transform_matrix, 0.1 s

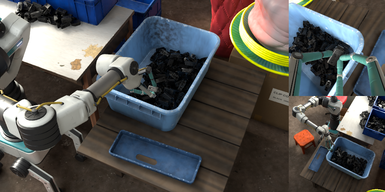R 623 206 260, 32 50 -81, 3 -86 -52, 16, tips 0 -18 197, 3 12 195, -3 12 195. Camera 997 -648 1329, -28 58 -76, 91 41 -2
matrix: 0.946 0.026 0.322 0.623 -0.146 -0.855 0.498 0.206 0.289 -0.518 -0.805 0.260; gripper: 0.016; thumb: 0.000 -0.018 0.197; index: 0.003 0.012 0.195; middle: -0.003 0.012 0.195

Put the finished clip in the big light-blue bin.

matrix: 0.950 0.029 0.311 0.609 -0.151 -0.830 0.538 0.277 0.273 -0.558 -0.784 0.255; gripper: 0.045; thumb: 0.000 0.020 0.181; index: -0.028 -0.017 0.174; middle: 0.028 -0.017 0.174
